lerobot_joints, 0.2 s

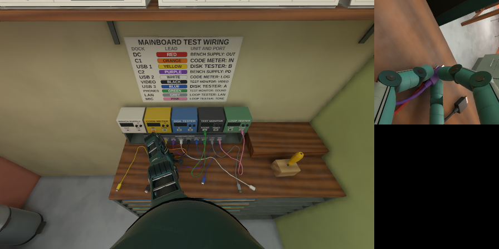R joints -21 38 35 -24 -105 -115, 377 110 23, -74 -1 -67, -37 84 39, 9, tips 0 -14 152, 9 5 150, -12 7 151. Torso joints 782. Base. Head 0 50. Camera 107 0 822, 64 0 -77, 0 -100 0
{"j1.pos": -21.3, "j2.pos": 37.6, "j3.pos": 35.0, "j4.pos": -24.1, "j5.pos": -105.1, "j6.pos": -115.5, "grip.pos": 6, "thumb_x.pos": 0.0, "thumb_y.pos": -13.8, "thumb_z.pos": 152.3, "index_x.pos": 9.2, "index_y.pos": 5.3, "index_z.pos": 150.2, "middle_x.pos": -11.6, "middle_y.pos": 6.7, "middle_z.pos": 151.2, "t1.pos": 781.6, "forward.pos": 0.0, "left.pos": 0.0, "turn_left.pos": 0.0, "pan.pos": 0.0, "tilt.pos": 50.0}

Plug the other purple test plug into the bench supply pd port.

{"j1.pos": -21.2, "j2.pos": 34.5, "j3.pos": 48.2, "j4.pos": -23.1, "j5.pos": -105.0, "j6.pos": -113.8, "grip.pos": 0, "thumb_x.pos": 0.0, "thumb_y.pos": -10.3, "thumb_z.pos": 150.3, "index_x.pos": 6.8, "index_y.pos": 3.8, "index_z.pos": 148.7, "middle_x.pos": -6.7, "middle_y.pos": 4.3, "middle_z.pos": 148.8, "t1.pos": 781.6, "forward.pos": 0.0, "left.pos": 0.0, "turn_left.pos": 0.0, "pan.pos": 0.0, "tilt.pos": 49.9}
